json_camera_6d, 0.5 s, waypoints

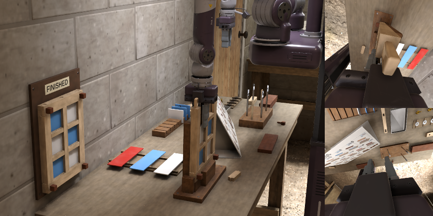R 281 -282 2238, -1 96 27, 38 -25 89, 34. L 121 47 1617, 0 96 27, -94 -10 33, 19. Base. Camera 710, 1 -96 -27
{"right": {"position": [0.281, -0.282, 2.238], "rotation": [-0.927, -0.108, 0.360, 0.376, -0.250, 0.892], "gripper": 0.034}, "left": {"position": [0.121, 0.047, 1.617], "rotation": [-0.340, 0.255, -0.905, -0.940, -0.097, 0.326], "gripper": 0.019}, "base": [0.000, 0.000, 0.000]}

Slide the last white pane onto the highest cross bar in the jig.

{"right": {"position": [0.248, -0.265, 2.242], "rotation": [-0.927, -0.108, 0.360, 0.376, -0.249, 0.893], "gripper": 0.027}, "left": {"position": [0.122, 0.012, 1.606], "rotation": [-0.347, 0.250, -0.904, -0.938, -0.101, 0.331], "gripper": 0.019}, "base": [0.000, 0.000, 0.000]}
